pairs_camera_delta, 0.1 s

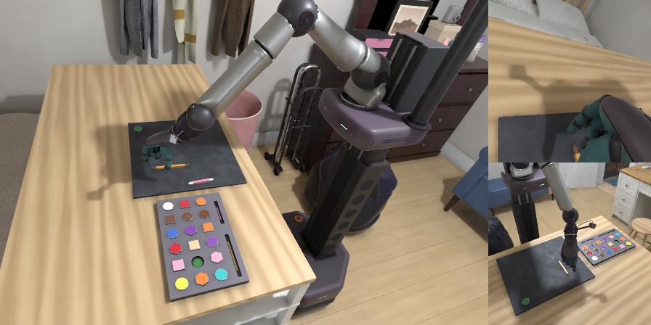R -272 11 913, -22 81 55, -93 -34 14, 30, tips 15 16 125, 15 78 126, 6 44 74, -10 40 65, -22 40 58. Base. Camera 1591, 14 -75 -64

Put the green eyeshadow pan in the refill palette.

position x=-29 y=-42 z=+41 rotation rx=+1.6 ry=-0.4 rz=-1.5 thumb thumb_x=+0 thumb_y=+0 thumb_z=+0 index index_x=+0 index_y=+1 index_z=+0 middle middle_x=+0 middle_y=+0 middle_z=+0 ring ring_x=+0 ring_y=+0 ring_z=+0 little little_x=+0 little_y=+0 little_z=+0 | base forward=+0 left=+0 turn_left=+0.0
